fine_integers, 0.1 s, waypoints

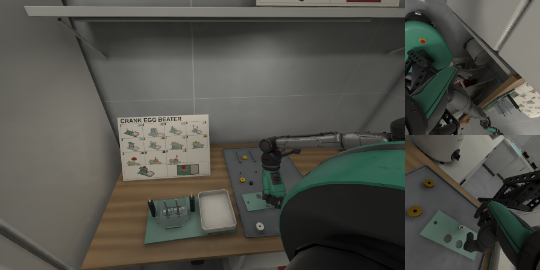R 229 -473 933, 12 -6 -99, -89 43 -13, 25, tips 16 19 107, 16 75 107, 6 44 75, -10 40 66, -22 39 59. L 275 231 834, 37 -91 18, -12 15 98, 96, tips 15 12 123, 21 -106 124, 4 -106 125, -13 -107 122, -28 -104 102. Base. Head -34 36. Camera 74 -49 1503, 67 -45 -59, -56 -83 0
22894,-47347,93348,-16378,25941,-1790,2470,1640,1943,10663,1643,7466,10745,610,4360,7468,-979,4044,6588,-2156,3854,5916,27521,23097,83442,13763,2316,3654,9600,1509,1200,12308,2108,-10566,12423,400,-10619,12530,-1252,-10691,12154,-2812,-10437,10222,0,0,0,-5918,6296

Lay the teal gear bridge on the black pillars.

23029,-47921,88305,-16301,25965,-1809,2459,1611,1774,10672,1643,7492,10747,612,4361,7479,-994,4070,6513,-2143,3859,5886,27454,23072,83405,13691,2200,3644,9600,1509,1200,12308,2108,-10565,12424,400,-10619,12530,-1252,-10691,12154,-2812,-10437,10222,1,6,4,-5891,6227
